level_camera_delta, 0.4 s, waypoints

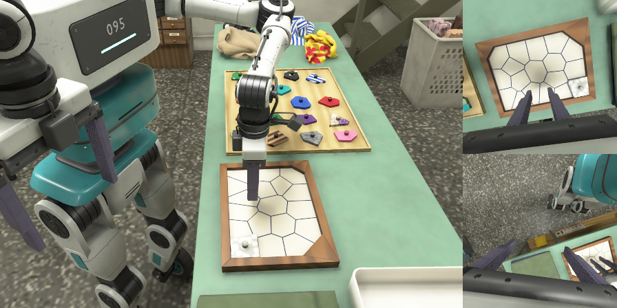R -229 377 347, 0 100 0, 46 0 89, 128. L 39 608 607, 0 100 -1, -3 -1 -100, 42. Base. Camera 687, -1 64 77, 100 2 0

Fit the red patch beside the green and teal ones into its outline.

R500500500500500500500 L512500651501502500500 B500500500
